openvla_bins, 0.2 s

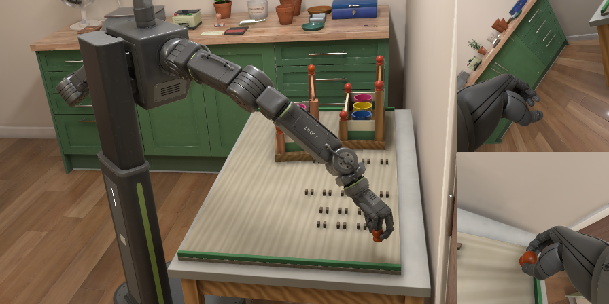R 377 201 1435, 10 90 43, 72 23 -65, 20, tips 13 23 104, 21 56 105, 5 57 105, -9 36 47, -18 35 43. L -325 -259 2433, 8 89 45, -53 42 -74, 16, tips 12 -25 105, 20 -53 106, 5 -54 105, -8 -34 56, -18 -33 50. Base. Camera 910, -10 -90 -43

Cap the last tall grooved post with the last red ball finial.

125 108 125 127 117 123 17 128 128 128 128 128 127 128 128 128 128 128 128 128 128 128 128 128 128 128 128 128 49 128 128 128 128 128 128 128 128 128 128 128 128 128 128 128 128 128 128
